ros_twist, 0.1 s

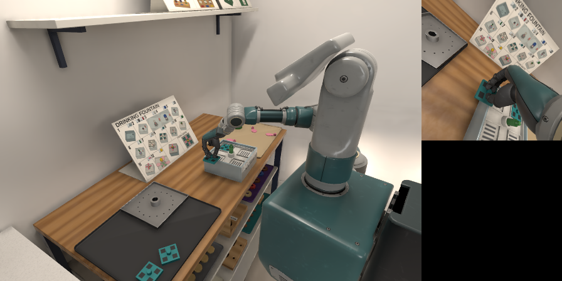R 569 -244 1010, 0 -1 -100, 97 24 0, 6, tips 14 35 124, 24 56 125, 6 58 125, -10 41 60, -21 40 55. Base. Camera -43 392 1565, 61 -63 -48, -73 -68 -3

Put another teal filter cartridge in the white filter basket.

twist: {linear: {x: 0.096, y: -0.203, z: -0.038}, angular: {x: 0.00, y: 0.00, z: 0.00}}
gripper: {position: 0.000}
thumb: {thumb_x: 0.000, thumb_y: 0.000, thumb_z: 0.000}
index: {index_x: 0.000, index_y: 0.000, index_z: 0.000}
middle: {middle_x: 0.000, middle_y: 0.000, middle_z: 0.000}
ring: {ring_x: 0.000, ring_y: 0.000, ring_z: 0.000}
little: {little_x: 0.000, little_y: 0.000, little_z: 0.000}
cmd_vel: {linear: {x: 0.000, y: 0.000}, angular: {z: 0.00}}
